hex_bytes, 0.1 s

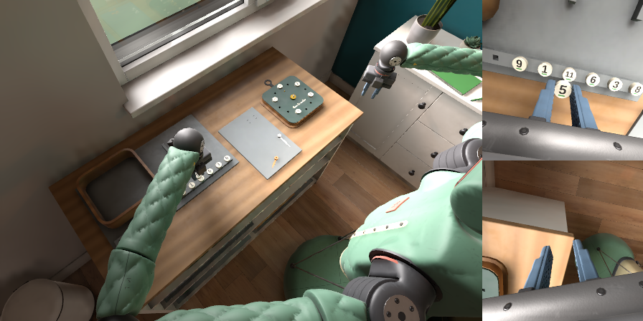R 552 878 806, 0 100 0, 92 0 -40, 30. L -143 885 426, 0 100 0, 75 1 67, 23. Base. Camera 968, 1 88 48, 100 -1 0

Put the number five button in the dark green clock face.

800800800800800800B957EE9577E8800800800FFF800800800
